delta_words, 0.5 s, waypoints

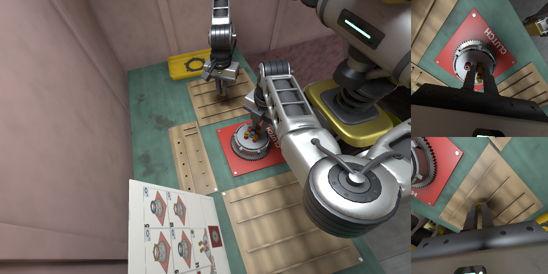R 15 507 531, 0 100 1, -93 0 38, 11. L 126 505 354, 0 100 0, 74 1 -68, 18. Base. Camera 599, -8 84 54, 100 9 0

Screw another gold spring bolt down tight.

R up 1 close 11 L right 1 cw 2 close 18 B500500500
